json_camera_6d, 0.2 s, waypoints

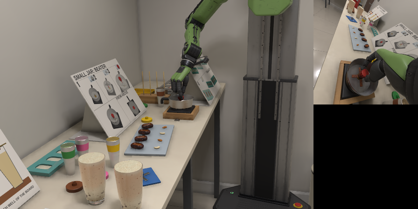R 117 -41 1593, 5 96 28, -72 23 -65, 3, tips 2 34 124, 28 60 126, 6 44 70, -10 41 62. Base. Camera 510, -5 -96 -28
{"arm": {"position": [0.117, -0.041, 1.593], "rotation": [0.690, 0.172, -0.703, -0.722, 0.227, -0.653], "gripper": 0.003, "thumb": [0.002, 0.034, 0.124], "index": [0.028, 0.060, 0.126], "middle": [0.006, 0.044, 0.070], "ring": [-0.010, 0.041, 0.062]}, "base": [0.000, 0.000, 0.000]}

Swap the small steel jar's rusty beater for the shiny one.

{"arm": {"position": [0.116, -0.040, 1.594], "rotation": [0.690, 0.171, -0.703, -0.722, 0.228, -0.654], "gripper": 0.004, "thumb": [-0.003, 0.033, 0.124], "index": [0.033, 0.062, 0.126], "middle": [0.006, 0.044, 0.071], "ring": [-0.010, 0.041, 0.061]}, "base": [0.000, 0.000, 0.000]}
